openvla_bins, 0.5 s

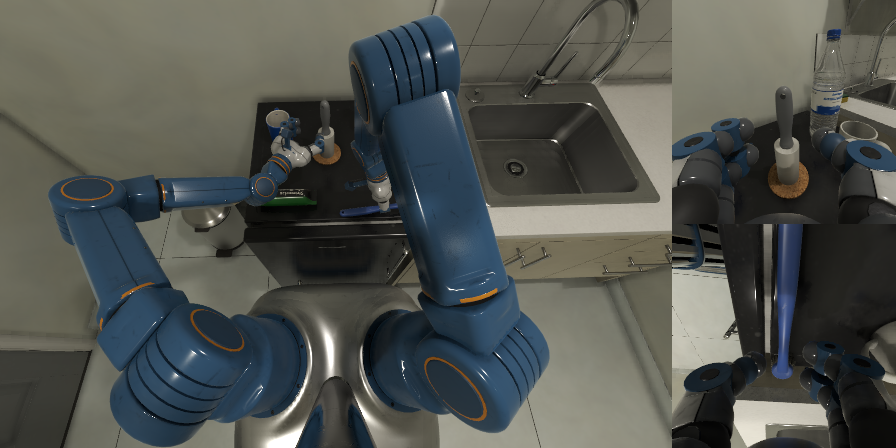R 134 -81 805, 26 38 89, -7 -91 41, 32, tips 0 -28 116, 15 27 117, -15 27 117. L -81 -248 777, 47 -76 44, 88 43 -20, 52, tips 0 38 116, 15 -37 117, -15 -37 118. Camera 802, 0 -42 -91

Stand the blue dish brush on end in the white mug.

128 137 148 128 128 128 71 128 128 128 128 128 128 128 128 128 128 128 128 128 128 128 117 128 128 128 128 128 128 128 128 128
